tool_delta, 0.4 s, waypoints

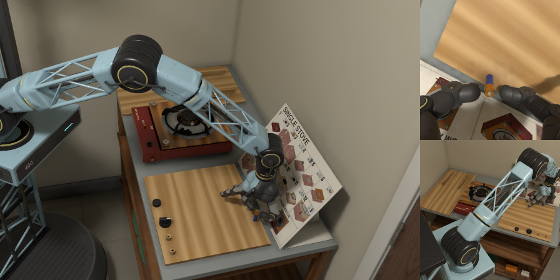R 251 1197 1026, 0 100 0, -72 0 70, 25, tips 0 -25 158, 30 125 157, 0 23 160, -30 119 162. Base. Camera 1247, 5 65 75, 100 -8 0

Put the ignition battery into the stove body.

R500500500500500500487t500506500i500501500m500492500r500506494 B500500500
